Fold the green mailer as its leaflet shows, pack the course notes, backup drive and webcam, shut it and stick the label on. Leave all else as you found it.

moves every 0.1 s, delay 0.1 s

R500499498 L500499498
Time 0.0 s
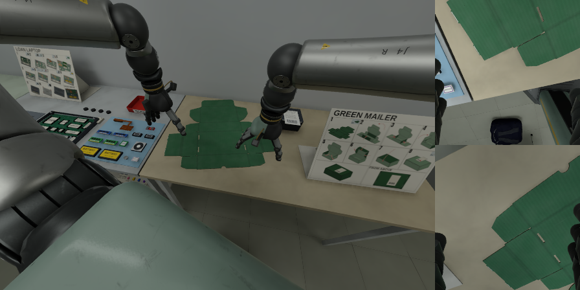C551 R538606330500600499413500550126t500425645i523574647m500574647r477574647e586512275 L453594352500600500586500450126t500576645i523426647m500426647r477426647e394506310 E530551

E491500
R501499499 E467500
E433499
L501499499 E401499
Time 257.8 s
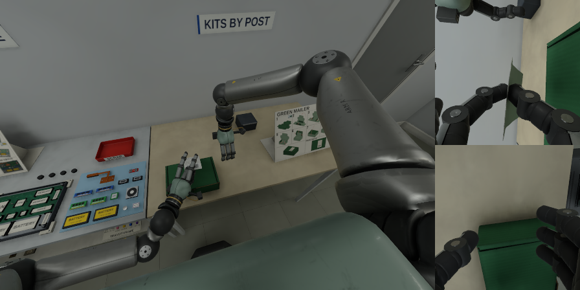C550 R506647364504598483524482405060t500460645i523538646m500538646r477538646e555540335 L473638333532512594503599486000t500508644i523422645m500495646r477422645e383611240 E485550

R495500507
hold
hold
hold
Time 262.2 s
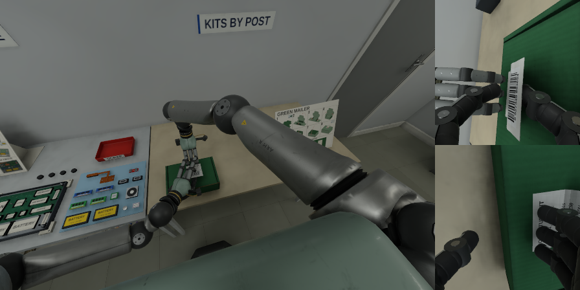C550 R467658359505598480524479405060t500460645i523539647m500538647r477536647e514556324 L473651333535538586511589456023t500523644i523408638m500482646r477408637e381606243 E485550

R506497484504500502500 Lt500510500i500490492r500490492
R505503487503500501500r500501500 Li500495496
R503508494502500501500 Lt500502500
R500513497 Lt500499500r500496496
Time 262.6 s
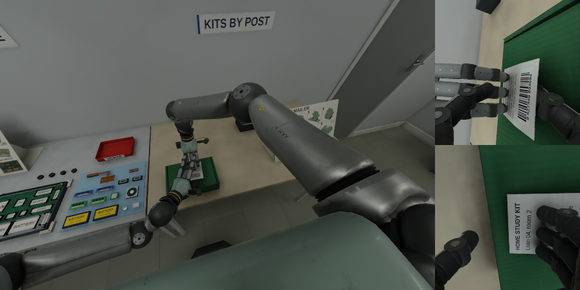C550 R468659354504599485524484404060t500460645i523538646m500538647r477537647e522553328 L473651333535538586511589456035t500532644i523400632m500479646r477401632e380606243 E485550

R501514498500500500500 Lt500497500i500497497r500496496
R502509498 Lt500496501
R502507498 Lt500495501
Lt500495501
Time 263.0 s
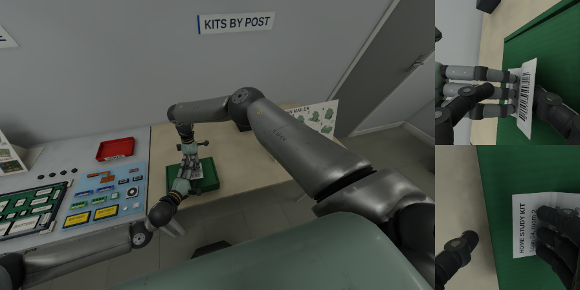C550 R468662355504599484524483404060t500460645i523538646m500538646r477538646e521556328 L473652334535538586511589456031t500528645i523398629m500479646r477401632e380606243 E485550

Lt500495500
Lt500496500
Ri500501501 Lt500497500
Rr500501501
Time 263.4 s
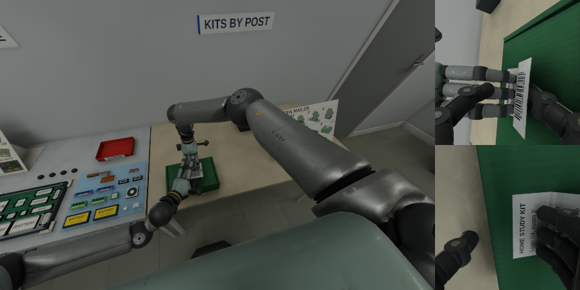C550 R468662355504599483524483404060t500460645i523538646m500538646r477538646e520556328 L473652334535538586511589456027t500524645i523397629m500479646r477401632e380606243 E485550

hold
Rm500500501 L501498498t500499500
L502498496
L502498494
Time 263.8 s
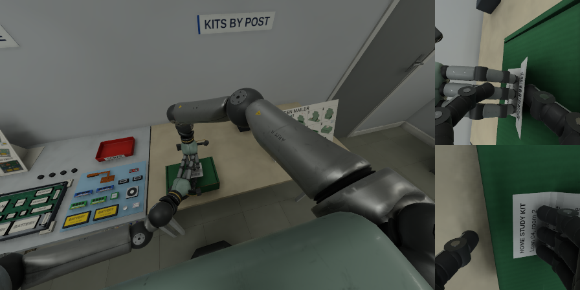C550 R468662355504598483524483404061t500460645i523538647m500538647r477538647e520556327 L473651333534538586511589456028t500524646i523397629m500479646r477401632e380606243 E485550

L503497493
L504496492
Rm500498500 L504496493t500498499
Ri500497500 L504497493t500498498
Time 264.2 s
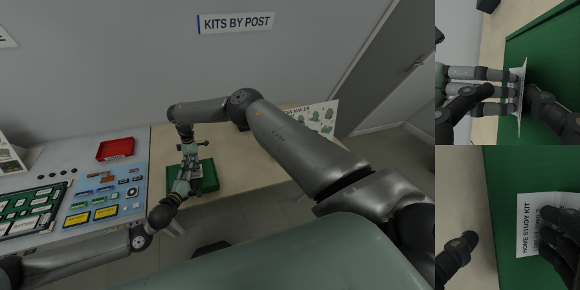C550 R468662354504598483524482405064t500460645i523541647m500541647r477541647e520556328 L473650331534538586511589456028t500525646i523397629m500479646r477401632e380606242 E485550

Ri500496500m500496500r500497500 L503497493
Rm500495500r500496500 L503497493
Ri500495500r500495500 L504497492
Ri500495500r500495500 L504497489
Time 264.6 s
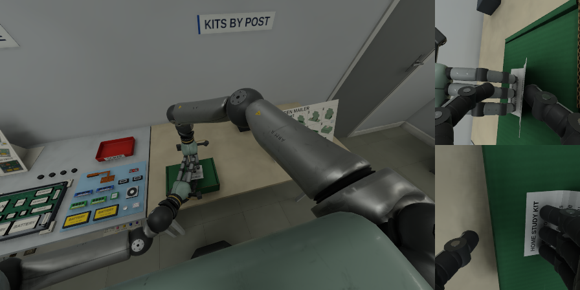C550 R468662354504598483524482405063t500460645i523541647m500540647r477541647e520556327 L474650329534538586511589456030t500526645i523397629m500479646r477401632e380607241 E485550

Ri500494500m500494500r500494500 L506497485
L507497482t500495498
Ri500493500m500493500r500493500 L506498484e500501496
L504499489t500494498
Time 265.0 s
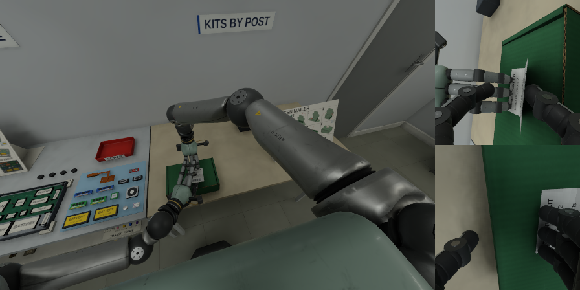C550 R468662354504598482524482405062t500460645i523539647m500539647r477540646e520556328 L475650324534538586511589456029t500526645i523397629m500479646r477401632e380608238 E485550

hold
Ri500500499r500492500
Ri500501500m500496500
Rm500499500
